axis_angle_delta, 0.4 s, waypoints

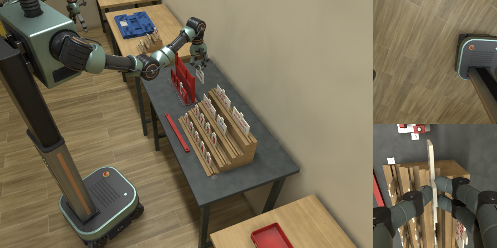R 671 -295 1128, 10 -5 -99, 91 -40 12, 0, tips 0 -9 145, 12 7 146, -12 7 147. L 418 478 1180, 0 0 -100, 0 -100 0, 126, tips 0 75 145, 12 -74 147, -12 -74 147. Base. Camera -277 -1146 1983, 50 50 -71, 71 -71 0

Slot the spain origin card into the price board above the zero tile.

right position: 3.9 9.0 1.3; rotation: -0.45 -0.76 -0.46 0.7; thumb: 0.0 0.7 -0.4; index: 0.0 -0.7 -0.3; middle: 0.0 -0.6 -0.3
left position: -0.1 -0.1 0.0; rotation: -0.06 -1.00 -0.03 0.1
base: 0.0 0.0 0.0
